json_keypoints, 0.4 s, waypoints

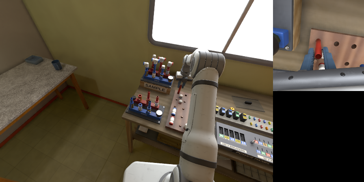R 722 -129 79, -1 0 -100, -6 -100 0, 20. Base. Camera 4 156 743, 69 5 -72, 8 -100 0
{"arm": {"points": [723.1, -128.3, 199.4, 723.3, -108.5, 79.3, 720.8, -148.5, 79.4]}, "base": [0.0, 0.0, 0.000]}

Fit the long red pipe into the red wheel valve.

{"arm": {"points": [723.7, -128.1, 204.0, 723.3, -118.5, 83.9, 722.1, -138.4, 84.0]}}
